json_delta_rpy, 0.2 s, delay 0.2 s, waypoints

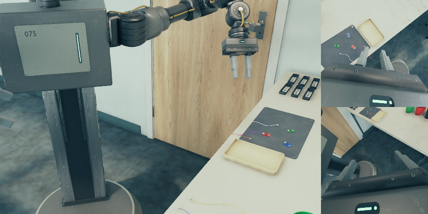R 482 -78 293, -20 78 -59, 98 20 -8, 110. L 264 600 228, 57 -7 -82, -7 -100 4, 34. Camera 1181 144 645, -86 17 -48, 19 98 0

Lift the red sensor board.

{"right": {"position": {"x": 0.1, "y": -0.2, "z": 0.1}}, "left": {"position": {"x": 8.6, "y": 25.7, "z": -37.5}, "rotation": {"roll": -2.6, "pitch": 8.9, "yaw": 14.8}}}
